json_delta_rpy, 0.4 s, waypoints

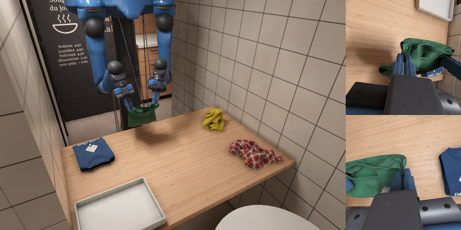R 415 -153 259, 47 13 -88, 4 -99 -12, 7. L 413 -10 259, 46 -40 -79, -10 -91 40, 5. Base. Camera 1396 -434 829, -75 41 -52, 47 88 1

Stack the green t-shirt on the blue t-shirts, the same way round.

{"right": {"position": {"x": -2.4, "y": -3.2, "z": 0.3}, "rotation": {"roll": 0.2, "pitch": -0.2, "yaw": 0.0}, "grip": 0.08}, "left": {"position": {"x": -2.3, "y": -3.3, "z": 1.0}, "rotation": {"roll": 0.2, "pitch": -0.2, "yaw": 0.0}, "grip": 0.00}, "base": {"forward": -43.9, "left": -62.9, "turn_left": 0.1}}
